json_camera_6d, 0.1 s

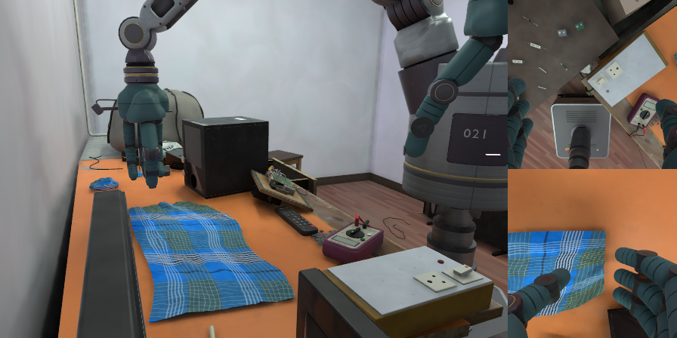R -281 10 960, 1 97 24, -39 -22 90, 70, tips 0 -51 232, 37 48 234, 0 48 234, -37 48 234. L 353 -33 495, 0 97 25, -94 -8 32, 202, tips 0 120 232, 37 -117 234, 0 -117 234, -37 -117 234. Camera 1117, 0 -97 -25
{"right": {"position": [-0.281, 0.010, 0.960], "rotation": [-0.921, 0.098, -0.377, -0.389, -0.216, 0.895], "gripper": 0.070, "thumb": [0.000, -0.051, 0.232], "index": [0.037, 0.048, 0.234], "middle": [0.000, 0.048, 0.234], "ring": [-0.037, 0.048, 0.234]}, "left": {"position": [0.353, -0.033, 0.495], "rotation": [-0.328, 0.233, -0.915, -0.945, -0.083, 0.318], "gripper": 0.202, "thumb": [0.000, 0.120, 0.232], "index": [0.037, -0.117, 0.234], "middle": [0.000, -0.117, 0.234], "ring": [-0.037, -0.117, 0.234]}}

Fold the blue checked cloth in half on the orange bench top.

{"right": {"position": [-0.267, 0.036, 0.965], "rotation": [-0.921, 0.096, -0.377, -0.389, -0.217, 0.895], "gripper": 0.071, "thumb": [0.000, -0.051, 0.232], "index": [0.037, 0.048, 0.234], "middle": [0.000, 0.048, 0.234], "ring": [-0.037, 0.048, 0.234]}, "left": {"position": [0.353, -0.033, 0.495], "rotation": [-0.329, 0.232, -0.916, -0.944, -0.084, 0.318], "gripper": 0.202, "thumb": [0.000, 0.120, 0.232], "index": [0.037, -0.117, 0.234], "middle": [0.000, -0.117, 0.234], "ring": [-0.037, -0.117, 0.234]}}
